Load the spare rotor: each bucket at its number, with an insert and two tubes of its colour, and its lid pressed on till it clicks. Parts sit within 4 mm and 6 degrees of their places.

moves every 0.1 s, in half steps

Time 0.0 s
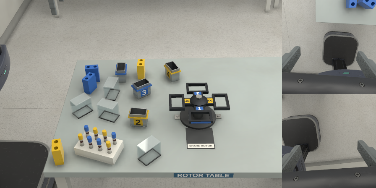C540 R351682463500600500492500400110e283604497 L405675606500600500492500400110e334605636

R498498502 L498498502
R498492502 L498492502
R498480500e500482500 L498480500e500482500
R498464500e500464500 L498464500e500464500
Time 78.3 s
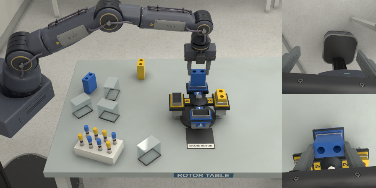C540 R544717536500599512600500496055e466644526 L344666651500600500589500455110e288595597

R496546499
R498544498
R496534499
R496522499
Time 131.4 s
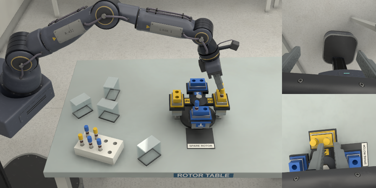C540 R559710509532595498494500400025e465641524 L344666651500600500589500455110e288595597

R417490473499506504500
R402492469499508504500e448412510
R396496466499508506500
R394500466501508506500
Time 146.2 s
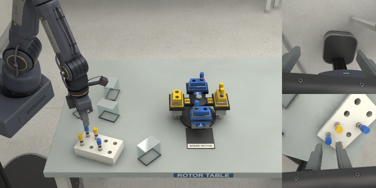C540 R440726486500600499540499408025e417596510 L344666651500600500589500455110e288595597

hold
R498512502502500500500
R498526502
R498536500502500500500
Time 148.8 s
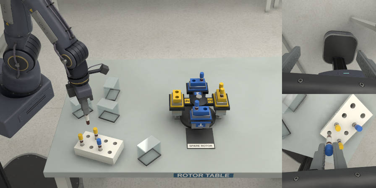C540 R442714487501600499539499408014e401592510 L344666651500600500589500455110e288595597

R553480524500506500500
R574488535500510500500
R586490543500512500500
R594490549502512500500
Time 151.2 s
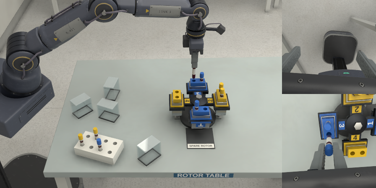C540 R540706536500600500497500400014e462636528 L344666651500600500589500455110e288595597

hold
R498508500500502500500
R500518500
R500526498
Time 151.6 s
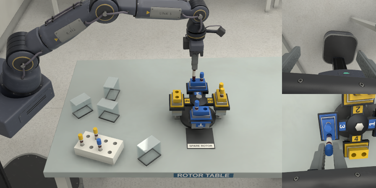C540 R540709536500600500496500400014e463637529 L344666651500600500589500455110e288596597

R498532498
R496540499
R496544499
R498538500
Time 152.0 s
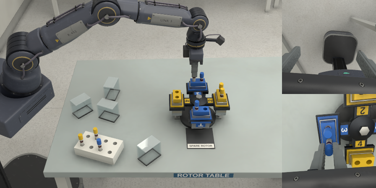C540 R540718536500600500496500400014e464640529 L344666651500600500589500455110e288596597

R498524500
R496512499
hold
hold
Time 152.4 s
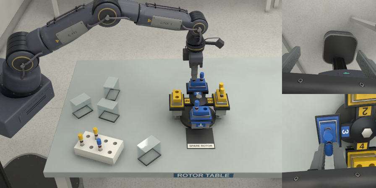C540 R540720536500600500496500400014e465641529 L344666651500600500589500455110e288595597

hold
R496500499500500500510
R496500499500500500507
hold
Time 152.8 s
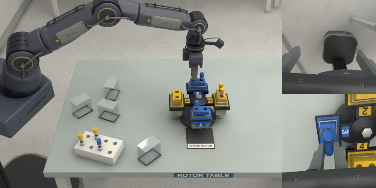C540 R540721536500600500496500400023e465641529 L344666651500600500589500455110e288595597

hold
R498496498
hold
hold
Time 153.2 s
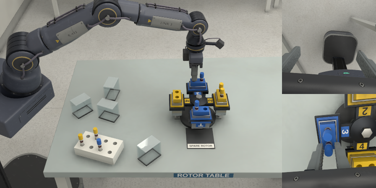C540 R540721536500600500496500400021e465641529 L344666651500600500589500455110e288596597

hold
hold
hold
hold
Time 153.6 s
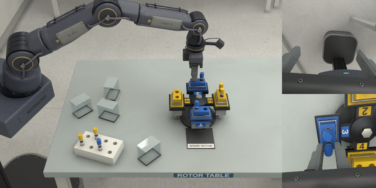C540 R540721536500600500496500400021e465641529 L344666651500600500589500455110e288595597

hold
R496496499
hold
R496496499
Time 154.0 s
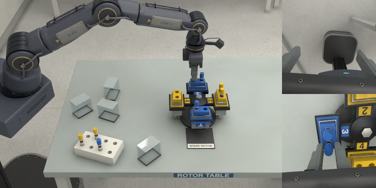C540 R540720536500600500496500400021e465640529 L344666651500600500589500455110e288595597

hold
hold
hold
hold
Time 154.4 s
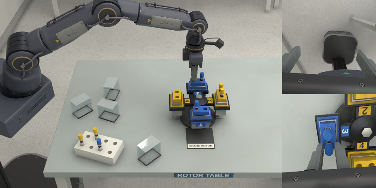C540 R540720536500600500496500400021e465640529 L344666651500600500589500455110e288595597

hold
R498480500
R496464499
R487452494
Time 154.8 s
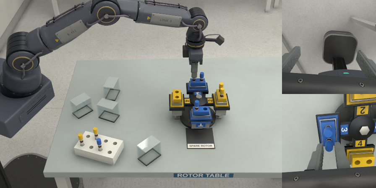C540 R540716536500600500496500400021e464639529 L344666651500600500589500455110e288595597

R474454486500502500505
R450468470498506500500
R427484459498508500500
R410494450500508500500
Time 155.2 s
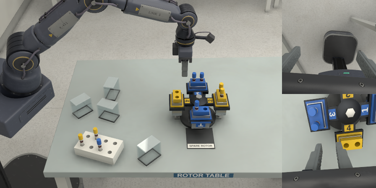C540 R528710529501600499491499400026e456625525 L344666651500600500589500455110e288595597

R407498447500508500500
R403500443500510500500
R403502445500510502500
R405504447500510502500
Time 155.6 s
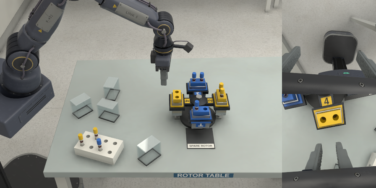C540 R508711518500600499485499401026e443611519 L344666651500600500589500455110e288596597

R403506445500510502500
R403508445500510500500
R405512447500510500500
R405516445500510502500
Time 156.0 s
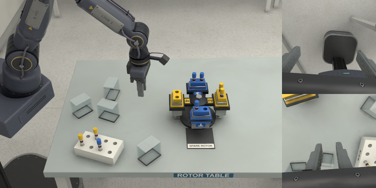C540 R488714506501600499477499403026e431603514 L344666651500600500589500455110e288596597

R409518448502508502500
R409520446500508502500
R409522446500508500500
R407524447500510500500
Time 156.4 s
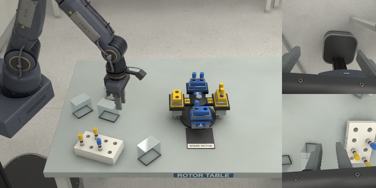C540 R469718495500600500471500404026e423599511 L344666651500600500589500455110e288596597

R409528448500510500500
R414528451500508500500
R420526453500508502500
R437520462500506502500
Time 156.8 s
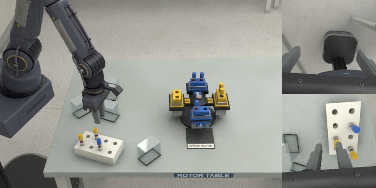C540 R451724485500600500465500406026e420598510 L344666651500600500589500455110e288596597

R457514475500504500500
R477506488
hold
hold
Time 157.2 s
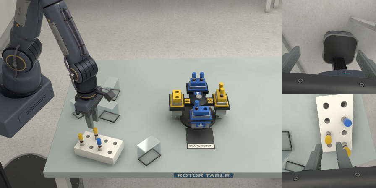C540 R447726483500600500464500407026e421598509 L344666651500600500589500455110e288596597

hold
hold
R500500498
hold
R500500500
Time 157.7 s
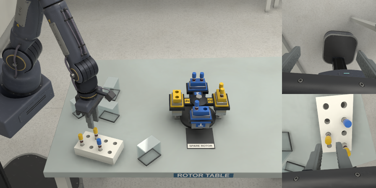C540 R448726482500600500464500407026e421599509 L344666651500600500589500455110e288596597

R500500500
hold
hold
R498512500
R498526500
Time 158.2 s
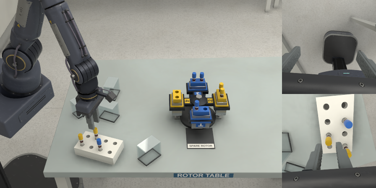C540 R448728483500600500464500407026e422599509 L344666651500600500589500455110e288596597

R498536500
R498536500
R498534500
R500526500
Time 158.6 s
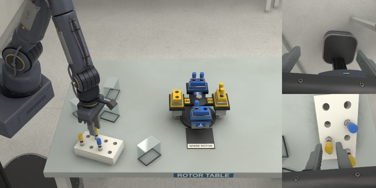C540 R448735483500600500464500407026e430604507 L344666651500600500589500455110e288596597

R500514500
R498504500
hold
R498498500500500500481
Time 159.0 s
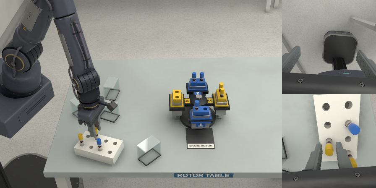C540 R448737483500600500464500407026e432605506 L344666651500600500589500455110e288596597

hold
hold
hold
hold
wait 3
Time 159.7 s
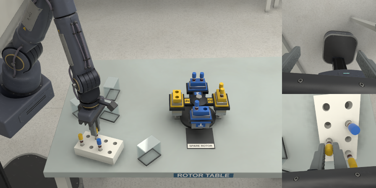C540 R448737483500600500464500407014e432605506 L344666651500600500589500455110e288596597

R498484498
R498466498
R498452500
R500446502
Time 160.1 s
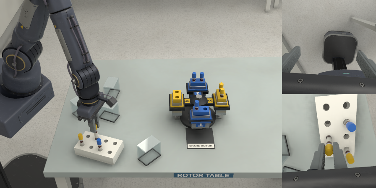C540 R448731483500600500464500407014e426601508 L344666651500600500589500455110e288596597

R513454506
R531466511500496500500
R554468520500492500500
R574462529500490500500
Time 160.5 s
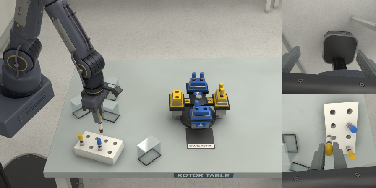C540 R455722485500600500466500406014e420598510 L344666651500600500589500455110e288596597

R582460533500490500500
R588460536500488500500
R590462536500488500500
R591464538502488500500
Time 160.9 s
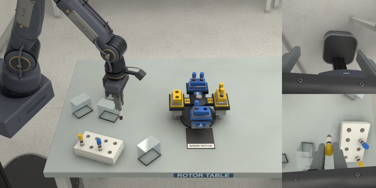C540 R473714493499600499474499403014e422599511 L344666651500600500589500455110e288596597

R593470538502488498500
R592474536500488498500e542520504
R594476536500488500500
R592478534500488500500
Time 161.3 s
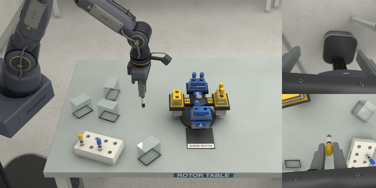C540 R494708501499600499483499401014e432603513 L344666651500600500589500455110e288595597

R593480538500488498500
R589482538500488498500
R580488532500490498500
R570494529500492498500
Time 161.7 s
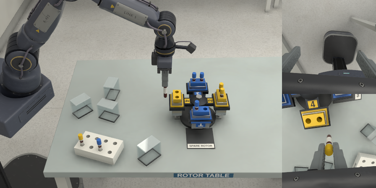C540 R513705509499600499492499400014e443612516 L344666651500600500589500455110e288595597

R552502520500494498500
R536504514500494500500
R517502505
R504500501
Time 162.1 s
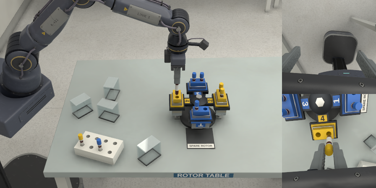C540 R522706513499600499496499400014e450618518 L344666651500600500589500455110e288595597

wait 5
R496496499
hold
R496496499
hold
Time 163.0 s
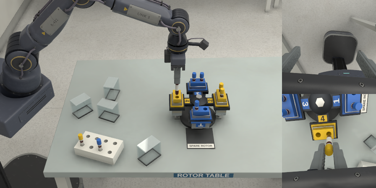C540 R522705513499600499495499400014e450618518 L344666651500600500589500455110e288595597

hold
R498508498500500498500
R498518498
R496528499
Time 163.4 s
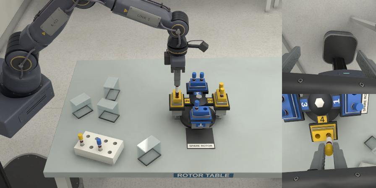C540 R522708512500600499495499400014e450618518 L344666651500600500589500455110e288595597

R498534500
R498540500
R498544500500500498500
R496540499
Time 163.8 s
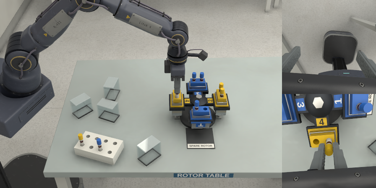C540 R522717513500600499496499400014e453621518 L344666651500600500589500455110e288595597

R496526499
R496510499
hold
R498498498
hold
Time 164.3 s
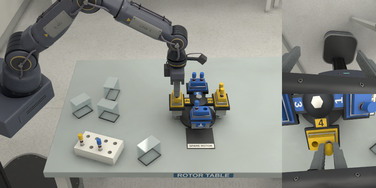C540 R522720512500600500496500400014e454622518 L344666651500600500589500455110e288595597

R498498500500500500510
R498498500500500500507
hold
hold
hold
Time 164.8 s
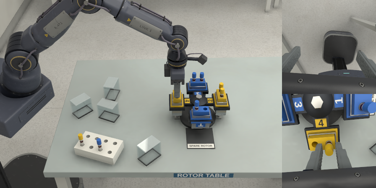C540 R522720512500600500496500400022e454622518 L344666651500600500589500455110e288595597

hold
hold
hold
hold
